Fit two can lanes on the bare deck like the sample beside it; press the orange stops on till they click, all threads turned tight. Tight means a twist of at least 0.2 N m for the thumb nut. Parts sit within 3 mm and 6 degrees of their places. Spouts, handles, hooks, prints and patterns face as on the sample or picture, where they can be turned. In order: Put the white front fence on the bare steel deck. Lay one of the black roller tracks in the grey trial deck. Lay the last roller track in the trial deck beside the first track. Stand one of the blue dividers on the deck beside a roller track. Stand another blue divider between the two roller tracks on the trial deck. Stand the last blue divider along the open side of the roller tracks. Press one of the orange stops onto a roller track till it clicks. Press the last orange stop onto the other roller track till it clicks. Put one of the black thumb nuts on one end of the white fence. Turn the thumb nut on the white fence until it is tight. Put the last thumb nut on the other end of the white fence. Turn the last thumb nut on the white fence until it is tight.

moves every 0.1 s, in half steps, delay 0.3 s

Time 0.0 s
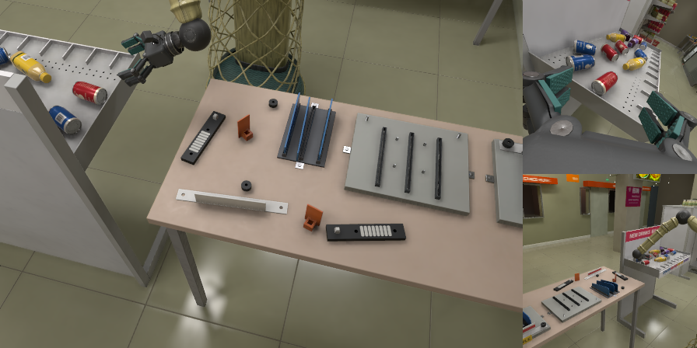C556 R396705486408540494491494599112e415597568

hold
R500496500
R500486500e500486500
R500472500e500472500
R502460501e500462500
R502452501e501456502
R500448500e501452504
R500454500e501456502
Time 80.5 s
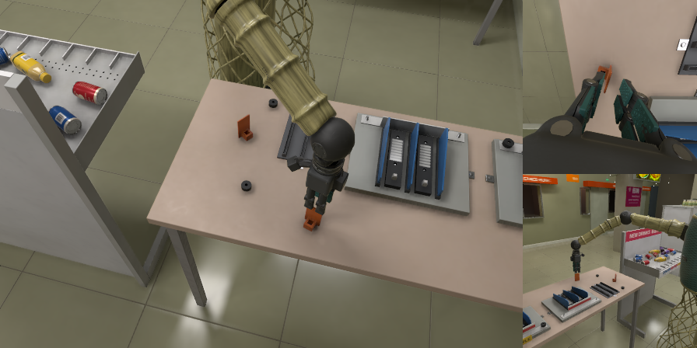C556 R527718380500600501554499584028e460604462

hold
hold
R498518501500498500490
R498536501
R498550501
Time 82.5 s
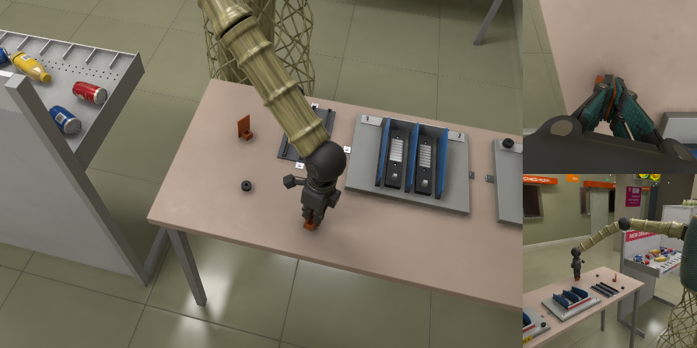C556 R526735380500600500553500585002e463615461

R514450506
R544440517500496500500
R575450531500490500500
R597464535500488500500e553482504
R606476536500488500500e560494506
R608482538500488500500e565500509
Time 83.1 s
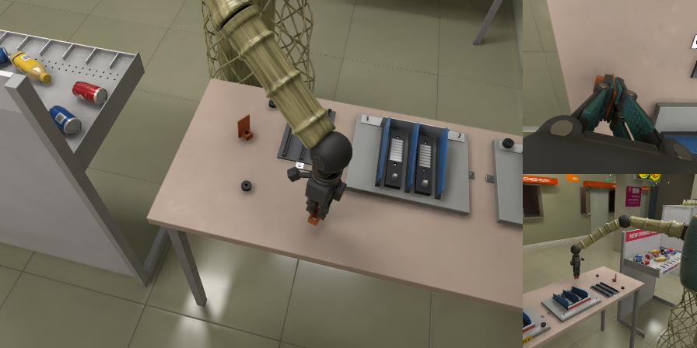C556 R533725382500600500551500586002e467607462

R607482538500488500500e569502509
R607482538500490500500e572502513
R609482540499488498500e577502514
R609482540500488500500e578508517
R607482538500488500500e572510521
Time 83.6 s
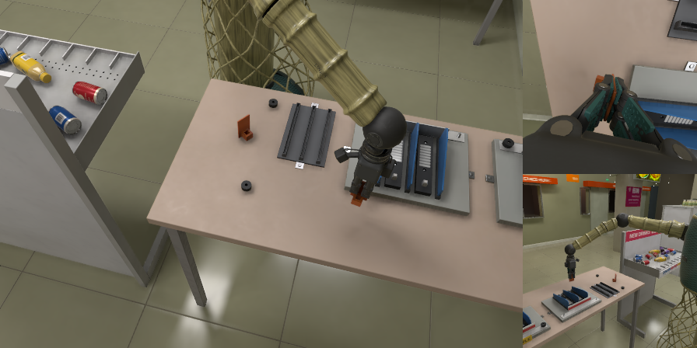C556 R565718393500600500540500592002e485606464

R605486539500488500500
R604488537499490498500
R595500535499490498500
R579514528498492501500
R549526517500494500500
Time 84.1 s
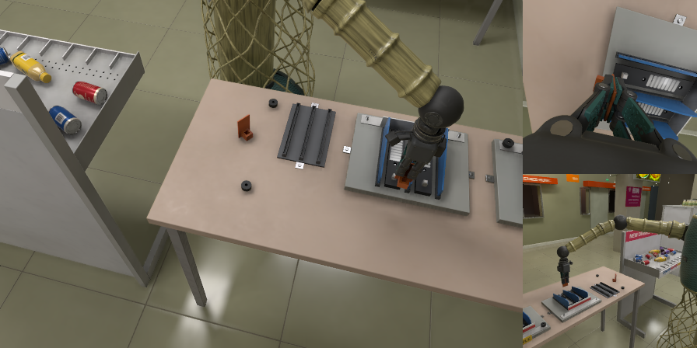C556 R594714403500600501530499596002e507609471

R519530507
R500520500499500498500
hold
hold
hold
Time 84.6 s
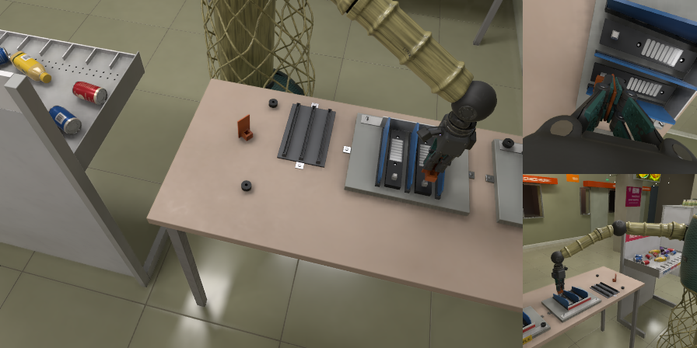C556 R605720407500600501525499597002e517616475

hold
hold
R498502501
R498506501
R496508501
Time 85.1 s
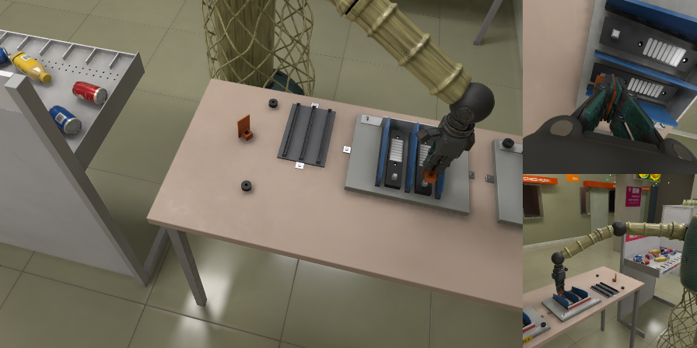C556 R605720407500600500525500597002e517616475

R496508501
R496508499501500502500
R498510501e498512499
R501510502
R500508500
